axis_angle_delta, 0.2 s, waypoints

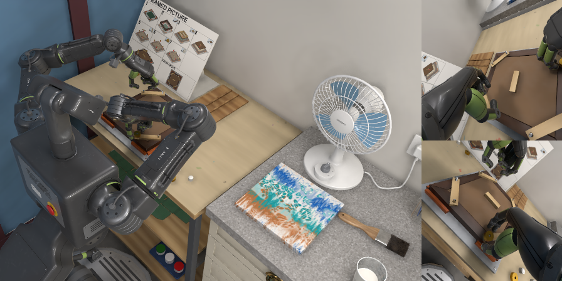R 355 117 65, 0 0 -100, 96 27 0, 36, tips 17 20 124, 23 71 126, 6 70 126, -10 40 64, -21 39 59. L 490 242 115, 0 0 -100, -68 73 0, 17, tips 16 -24 107, 17 -70 108, 6 -43 74, -10 -40 66, -21 -39 60. Base. Camera -358 -825 1191, 55 46 -70, 70 -71 8

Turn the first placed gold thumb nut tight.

right position: 0.0 0.0 -0.1; rotation: -0.01 0.01 1.00 4.3; gripper: 2.9; thumb: -0.2 0.7 -0.1; index: 0.0 -0.3 -0.1; middle: 0.0 -0.3 -0.1; ring: 0.0 0.0 0.1; little: 0.0 0.0 -0.1
left position: 0.0 0.0 0.0; rotation: 0.97 -0.05 -0.24 0.1; gripper: 1.8; thumb: 0.0 0.0 0.0; index: 0.0 0.0 0.0; middle: 0.0 0.0 0.0; ring: 0.0 0.0 0.0; little: 0.0 0.0 0.0
base: 0.0 0.0 0.0
